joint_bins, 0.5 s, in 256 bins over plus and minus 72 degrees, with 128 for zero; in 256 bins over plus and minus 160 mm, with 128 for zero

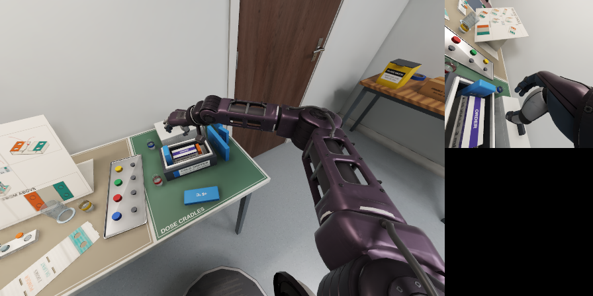R joints 85 33 -89 91 71 -32 -4, 601 20 172, 40 15 -90, 37 88 31, 41, tips 13 13 105, 20 66 105, 6 66 106, -8 34 55, -18 33 50. Torso joints 629. Base. Camera 129 -23 551, 66 -18 -73, -26 -96 0

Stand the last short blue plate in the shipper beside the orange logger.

120 135 142 137 99 116 177 128 128 128 128 128 128 128 128 128 128 128 128 128 128 128 128 128 128 128 128
